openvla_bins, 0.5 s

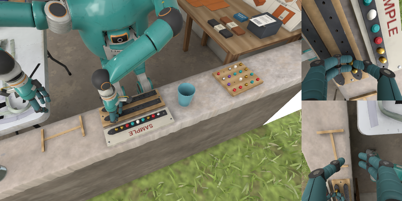R -433 18 694, 6 56 83, -35 -76 54, 33, tips 0 -25 145, 12 24 146, -12 24 147. L -148 64 760, 6 57 82, -7 82 -57, 1, tips 0 11 129, 12 -7 129, -12 -7 130. Base. Camera 679, -5 -57 -82

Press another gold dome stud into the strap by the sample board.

128 128 128 128 128 128 66 128 128 128 128 128 128 128 128 128 127 127 126 128 128 128 28 128 134 129 128 120 129 128 119 129 128 128 128
